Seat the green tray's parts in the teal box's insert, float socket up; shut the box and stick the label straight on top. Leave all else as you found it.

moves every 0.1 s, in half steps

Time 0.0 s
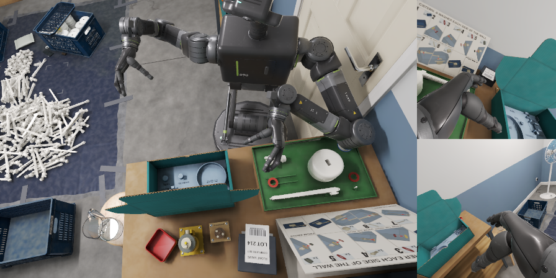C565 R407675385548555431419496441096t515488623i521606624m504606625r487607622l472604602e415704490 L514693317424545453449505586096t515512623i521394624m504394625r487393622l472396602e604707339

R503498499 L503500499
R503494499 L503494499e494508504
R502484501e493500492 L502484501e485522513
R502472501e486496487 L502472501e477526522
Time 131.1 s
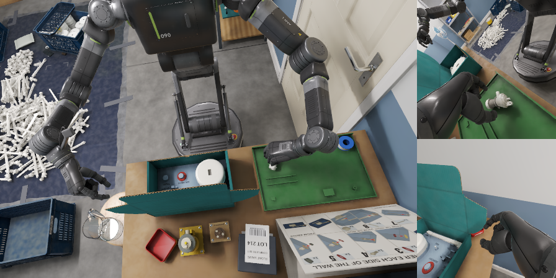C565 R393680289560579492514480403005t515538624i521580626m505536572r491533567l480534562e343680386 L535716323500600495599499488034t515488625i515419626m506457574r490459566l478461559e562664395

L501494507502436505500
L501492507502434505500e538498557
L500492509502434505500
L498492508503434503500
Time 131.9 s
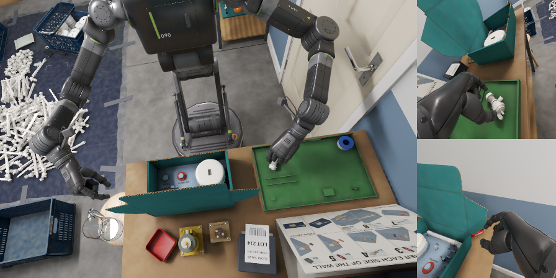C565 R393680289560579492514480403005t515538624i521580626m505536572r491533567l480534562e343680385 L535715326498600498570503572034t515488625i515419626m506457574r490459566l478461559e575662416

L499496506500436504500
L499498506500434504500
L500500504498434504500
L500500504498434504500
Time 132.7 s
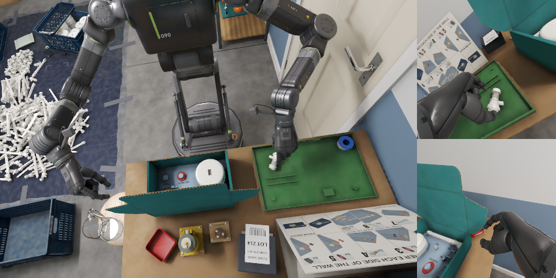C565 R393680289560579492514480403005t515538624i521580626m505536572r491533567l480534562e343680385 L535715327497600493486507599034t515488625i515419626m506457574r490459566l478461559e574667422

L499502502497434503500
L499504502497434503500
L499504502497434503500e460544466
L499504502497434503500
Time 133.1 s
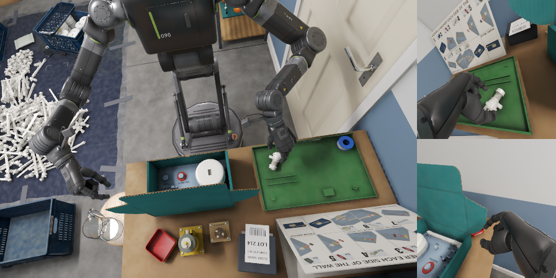C565 R393680289560579492513480403005t515538624i521580626m505536572r491533567l480534562e343680385 L535716326498599489444508582034t515488625i515419626m506457574r490459566l478461559e568676418

L499504502497434501500
L497504503497434501500
L497502501497446501500
L499500502
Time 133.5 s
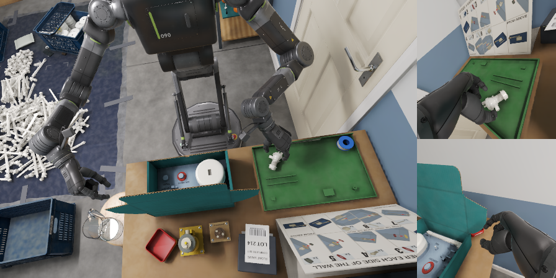C565 R393680289560579492513480403005t515538624i521580626m505536572r491533567l480534562e343680385 L535717326502599486414509551034t515488625i515419626m506457574r490459566l478461559e558684410

hold
hold
hold
hold
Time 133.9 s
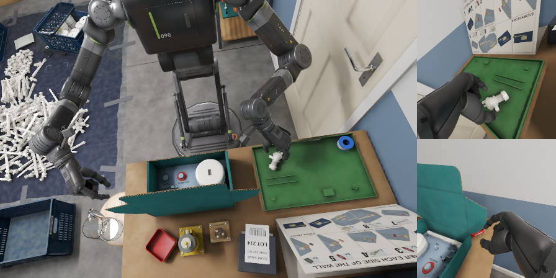C565 R393680289560579492513480403005t515538624i521580626m505536572r491533567l480534562e343680385 L535717327503599486413509548034t515488625i515419626m506457574r490459566l478461559e557684409

hold
L497512501500496500500e496500494
L498524499500492500500
L498528499500492500500
L499524502
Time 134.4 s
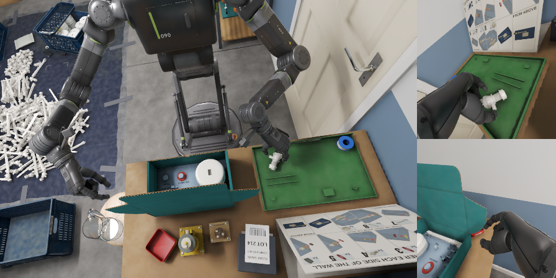C565 R393680289560579492513480403005t515538624i521580626m505536572r491533567l480534562e343680385 L534721326503599487411509545034t515488625i515419626m506457574r490459566l478461559e555685409

L501522503
L501520503
L501512503
L499504502
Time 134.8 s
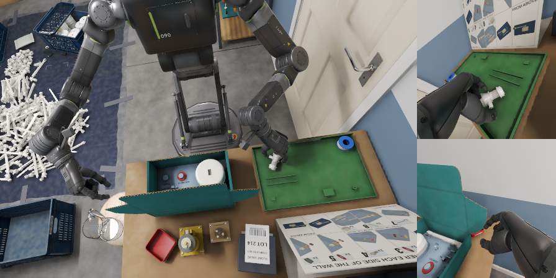C565 R393680289560579492513480403005t515538624i521580626m505536572r491533567l480534562e343680385 L534725326503599487411509544034t515488625i515419626m506457574r490459566l478461559e555686410

hold
hold
Lt500495500i500505500
hold
Li500505500
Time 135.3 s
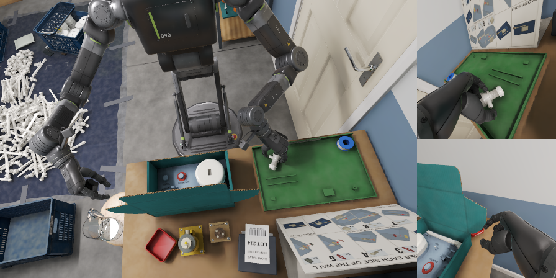C565 R393680289560579492513480403005t515538624i521580626m505536572r491533567l480534562e343680385 L534725326503599487411509544030t515485625i515423626m506457574r490459566l478461559e555686410

Lt500496500i500506500
Lt500496500i500506500
Lt500496500i500507500
Lt500498499i500503499
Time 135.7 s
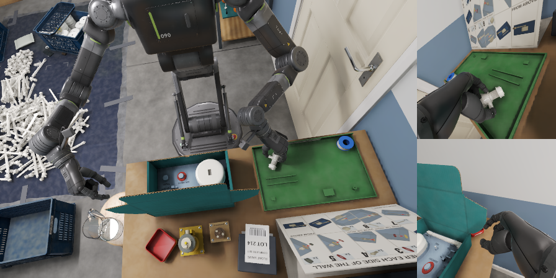C565 R393680289560579492513480403005t515538624i521580626m505536572r491533567l480534562e343680385 L534725326503599487411509544025t515482625i515427626m506457574r490459566l478461559e555686410

Lt500493498i500508498m500500499r500500499l501500499
L501498503t500487498i501513497m501500497r500500497l501500497
Lt501484497i502515496
Li502515497m500500497r500500497
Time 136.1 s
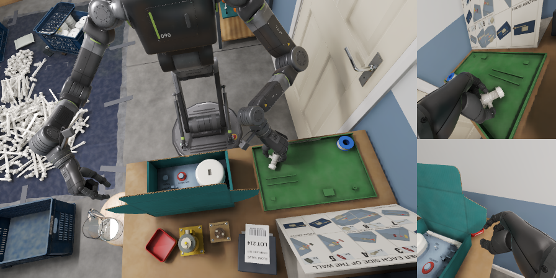C565 R393680289560579492513480403005t515538624i521580626m505536572r491533567l480534562e343680385 L534725326503599487411509544023t515481624i515428625m507457572r490459564l479461557e555686410

Lm500500497r500500497l501499497
Lm500500497
Lm500500497r500500497
Lm500500497r500500497l500500498
hold
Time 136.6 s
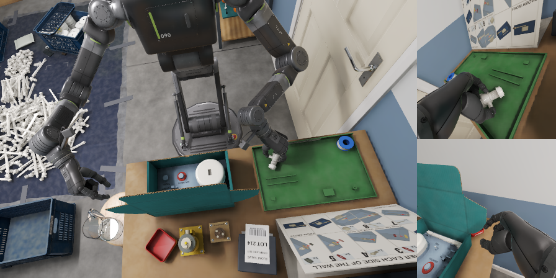C565 R393680289560579492513480403005t515538624i521580626m505536572r491533567l480534562e343680385 L534725326503599487411509544023t515480624i516428626m506457567r490460559l479460553e555686410

Lm500500497r500499497l500500498
hold
hold
L497474501m500499498r500499499l500499499
L491450500500502500500
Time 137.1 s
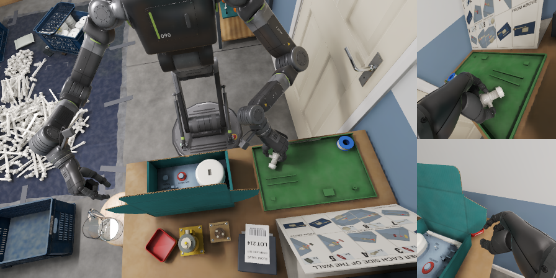C565 R393680289560579492513480403005t515538624i521580626m505536572r491533567l480534562e343680385 L534722326503599486411509544023t515480624i516428626m506456564r490458557l479460551e555686409

L468432498500510500500
L443432496499516502500m500499499r499499499l500499499
L420432492499522502500e480490458
L408432489499526502500e472488450
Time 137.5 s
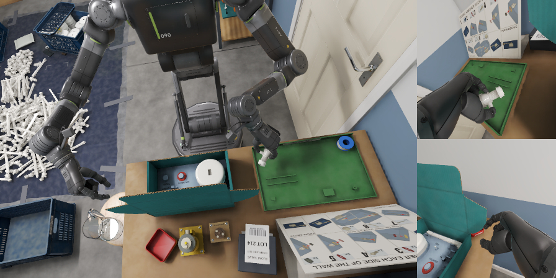C565 R393680289560579492513480403005t515538624i521580626m505536572r491533567l480534562e343680385 L522709325501599486417509555023t515480624i516428626m506455562r490457556l478458551e553684403

L401438486499528502500e465490447
L400448483498528504500e456494447
L398462478498528504500e453496450
L397474475498530504500e449496453
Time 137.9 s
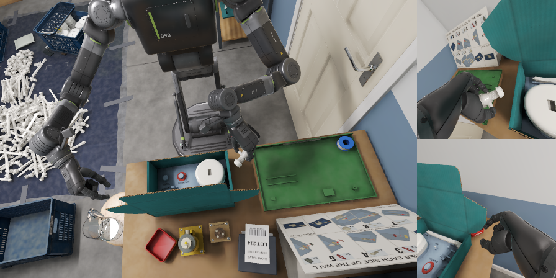C565 R393680289560579492513480403005t515538624i521580626m505536572r491533567l480534562e343680385 L501700320496599485429508570024t515480624i516428626m506455562r490457556l478458550e544683393

L393484469498532504500e446496455
L391492465498532504500e442496458
L391496465497532503500e441494462
L389498464496532505500e439494465
